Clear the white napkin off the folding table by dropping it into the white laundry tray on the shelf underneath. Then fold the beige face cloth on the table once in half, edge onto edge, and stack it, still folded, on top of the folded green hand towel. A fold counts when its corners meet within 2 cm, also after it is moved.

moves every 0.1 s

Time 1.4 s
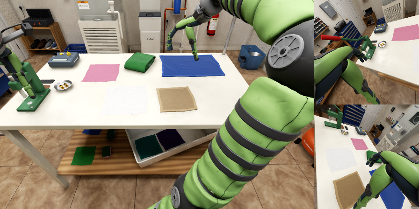C543 R527573410500600500428500569118t515472641i523610644m506610644e555524301 L397574352500600500572500431118t515527641i523390644m506390644e420529237

R500499498 L500499498m500501500
L503502502t500495502i500506500m500506500
L508507507501501499500t500489502i500512500m500512500
L514513514502501498500t500489502i500512500m500512500
L519519520503502497500t500491503i500512500m500512500
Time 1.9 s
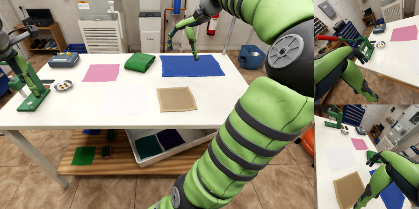C543 R527574410500600500428500569118t515472641i523610644m506610644e554524301 L400576355501600501571500430100t515517643i523402644m506402644e420530239

L524523525504502496500t500491500i500512500m500512500
L527526529504503495500t500491500i500512500m500512500
L529528531505503495500t500494498i500512500m500512500
L529530533505503495500t500493500i500512500m500512500
L530530533505503495500i500505500m500505500
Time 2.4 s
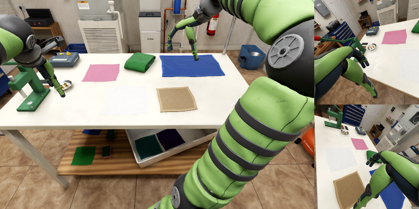C543 R527574410500600500428500569118t515472641i523610644m506610644e554524301 L411588368508600506569499427072t515508645i523421644m506421644e422533247

L531530533505503495500t500491499i500505500m500505500
L531530533505503495500t500493501i500502500
L531530533505503495500
L530530533505503495500t500495501
L530530533505503495500t500496501
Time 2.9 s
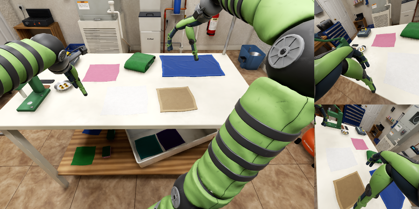C543 R527574410500600500428500569118t515472641i523610644m506610644e554524301 L424600382515598512565499424059t515498645i523423644m506424644e425539258

L530530533505503495500t500498501i500502500m500501500
L530530533505503495500t500493501i500506499m500503499
L530530533505503495500t499500500i500501500m500501500
L530530533505503496500t500494500i500503499m500501499
L530530533505503496500t500502499i500496500m500498500
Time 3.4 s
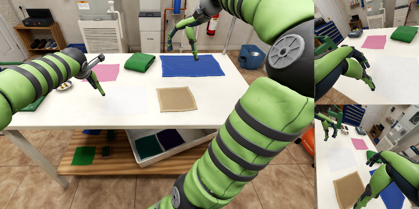C543 R527573410500600500428500569118t515472641i523610644m506610644e554524301 L436612396522596517562500422051t515493646i523427643m506425643e428547269

L529530533505503496500
L528531531504502495500m500498501
L526531529504502496500
L525532527504502496500
L524532526504502497500
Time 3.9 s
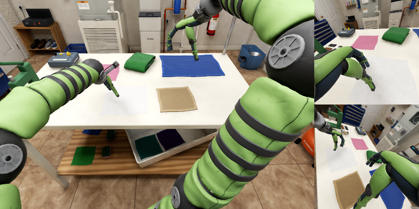C543 R527574410500600500428500569118t515472641i523610644m506610644e554524301 L447625409527594521560501420056t515494646i523423643m506423644e433558281

L522531524503502497500
L520530522
L517526518502501498500
L514523514502501498500
L509516509
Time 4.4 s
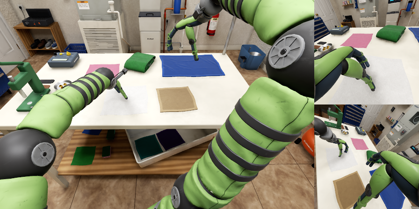C544 R528581409500600500429500570118t515472641i523610644m506610644e554532299 L455644418531592523557501418056t515495646i523423643m506423644e436577289

L505509505
hold
hold
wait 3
L500498498
L500497497
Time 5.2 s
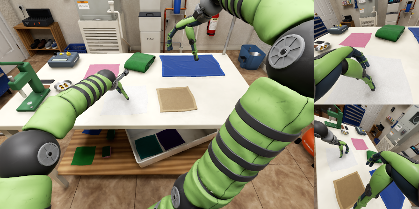C543 R527573410500600500428500569118t515472641i523610644m506610644e554524301 L455638419531592524558501418056t515495646i523423643m506423644e438572290

hold
hold
hold
L500500498
L501505498
L502511498
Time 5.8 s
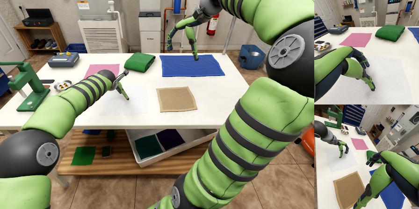C543 R527573410500600500428500569118t515472641i523610644m506610644e554524301 L455639419531592524558501418056t515495646i523423643m506423644e438571290

L503515498
L503515498
L502510498
hold
hold
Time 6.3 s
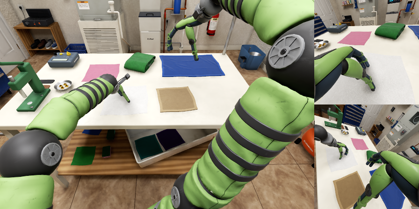C543 R527573410500600500428500569118t515472641i523610644m506610644e554524301 L456643419531592524558502418056t515495646i523423643m506423643e439572290

hold
L500503498t500495501i500504501m500504501
hold
Li500505500
Lt500496500i500506500m500505500
Li500506500
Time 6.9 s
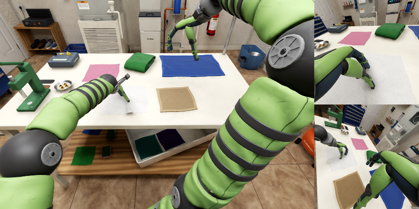C543 R527574410500600500428500569118t515472641i523610644m506610644e554524301 L456643419531592524558502418046t515489646i523430644m507426643e439572290

Lt499496500i500505500m500505500
Lt499495500i500506499m499505500
Lt499495500i500506499
Lt500495500i500505500m499504500
Lt500495500i500504500m500504500
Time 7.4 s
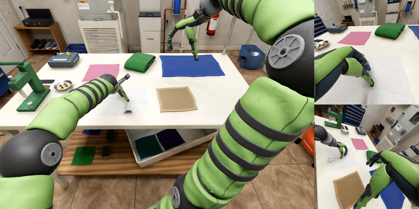C543 R527574410500600500428500569118t515472641i523610644m506610644e554524301 L456643419531592524558502418034t515484647i523438643m506430643e439572290

Lt500495500i500504501m500504501
Lt500495500i500505500m500504501
Lt499495500i500505500m500504501
Lt499495500i500506500m500505501
Lt500495500i500505500
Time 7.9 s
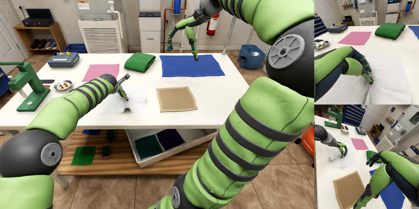C543 R527574410500600500428500569118t515472641i523610644m506610644e554524301 L456643419531592524558502418020t515476647i523446644m507435644e439572290

Lt500495500i500505500m499505500
Lt500496500i500506500m499505500
Lt500496500i500505500m499505500
Lt500496500i500506500m500505501
Li500506500
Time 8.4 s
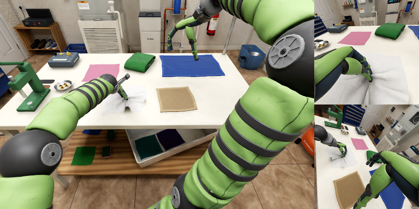C543 R527573410500600500428500569118t515472641i523610644m506610644e554524301 L456643419531592524558502418007t515470647i523454644m506441643e439572290

Lt500496499i500506499m500504500
Lm500505500
Lt500496499m500505500
Lt500495500
Lt500495499i499502500m500504501
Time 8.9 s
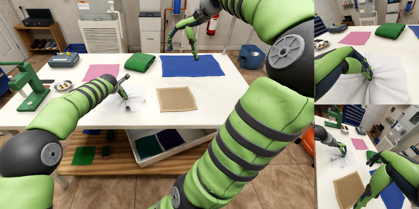C543 R527573410500600500428500569118t515472641i523610644m506610644e554524301 L456643419531592524558502418000t515466646i524458644m507446643e439572290

Lt500495499m500504501
Lm500504501
Lt501495499m499505500
Lm499505500
hold
Lt501499500m500501500
Lt501493500i498507497m500502499
Lt502485498i497510495m500505498
Lt502479497i495513493m500506497
hold
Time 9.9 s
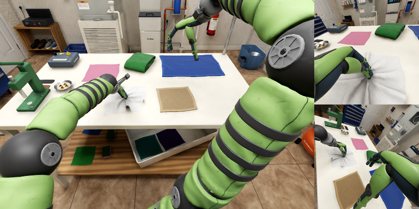C543 R527573410500600500428500569118t515472641i523610644m506610644e554524301 L456643419531592524558502418000t514461645i524458645m506449643e439572290

hold
hold
hold
L500502498
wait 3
L500501498
hold
L500494498e495501500
L500483497
L500467492
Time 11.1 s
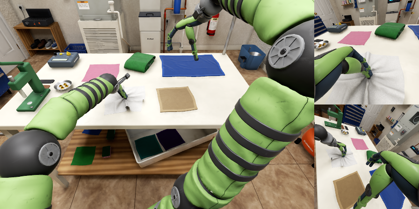C543 R527574410500600500428500569118t515472641i523610644m506610644e554524301 L456642418531592523558501418000t513461645i522458644m506448643e438572290

L500453484t503487498i498509495m499506498
L501445476t503492499i499507497m500504499
L501444469m500504499
L501449469i498506497
L500459473
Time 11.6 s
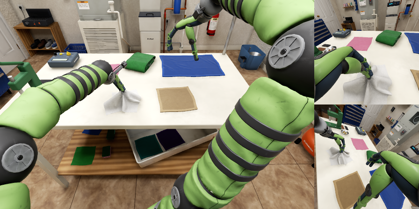C543 R527573410500600500428500569118t515472641i523610644m506610644e554524301 L456622410531592524558502418000t513461645i524458645m506449644e436558281

L500472481
hold
hold
hold
hold
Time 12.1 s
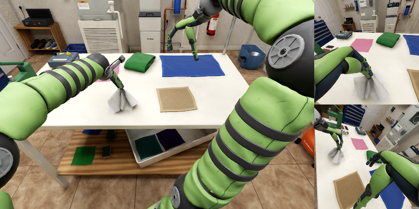C543 R527573410500600500428500569118t515472641i523610644m506610644e554524301 L457615406531592524558501418000t513461645i523458644m506449644e435553277

hold
hold
hold
hold
hold
